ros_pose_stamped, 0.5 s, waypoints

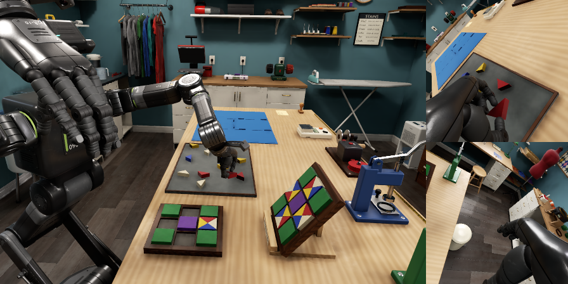R 556 -398 417, 0 0 -100, 100 0 0, 96, tips 15 -12 123, 21 106 124, 4 106 125, -13 107 122, -28 104 102. L 542 215 63, 0 6 -100, -3 -100 -6, 11, tips 17 -27 107, 18 -63 108, 7 -43 68, -10 -41 60, -22 -40 55. Camera 854 -631 540, -38 85 -36, 91 41 2
right_pose: {position: {x: 0.5562, y: -0.3982, z: 0.4174}, orientation: {x: 0.707, y: 0.707, z: 0.001, w: 0.000}}
right_gripper: {position: 0.0960}
right_thumb: {thumb_x: 0.0149, thumb_y: -0.0120, thumb_z: 0.1231}
right_index: {index_x: 0.0211, index_y: 0.1056, index_z: 0.1242}
right_middle: {middle_x: 0.0039, middle_y: 0.1063, middle_z: 0.1253}
right_ring: {ring_x: -0.0125, ring_y: 0.1067, ring_z: 0.1216}
right_little: {little_x: -0.0282, little_y: 0.1043, little_z: 0.1022}
left_pose: {position: {x: 0.5420, y: 0.2149, z: 0.0626}, orientation: {x: -1.000, y: 0.015, z: -0.001, w: 0.028}}
left_gripper: {position: 0.0109}
left_thumb: {thumb_x: 0.0172, thumb_y: -0.0274, thumb_z: 0.1071}
left_index: {index_x: 0.0182, index_y: -0.0631, index_z: 0.1082}
left_middle: {middle_x: 0.0065, middle_y: -0.0434, middle_z: 0.0680}
left_ring: {ring_x: -0.0096, ring_y: -0.0411, ring_z: 0.0605}
left_little: {little_x: -0.0217, little_y: -0.0403, little_z: 0.0551}

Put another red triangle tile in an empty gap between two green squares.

right_pose: {position: {x: 0.5560, y: -0.3983, z: 0.4172}, orientation: {x: 0.708, y: 0.707, z: 0.001, w: 0.000}}
left_pose: {position: {x: 0.5485, y: 0.0403, z: 0.0622}, orientation: {x: -0.944, y: 0.329, z: -0.007, w: 0.023}}
left_gripper: {position: 0.0085}
left_thumb: {thumb_x: 0.0169, thumb_y: -0.0279, thumb_z: 0.1063}
left_index: {index_x: 0.0187, index_y: -0.0599, index_z: 0.1069}
left_middle: {middle_x: 0.0065, middle_y: -0.0434, middle_z: 0.0679}
left_ring: {ring_x: -0.0097, ring_y: -0.0411, ring_z: 0.0602}
left_little: {little_x: -0.0214, little_y: -0.0403, little_z: 0.0551}
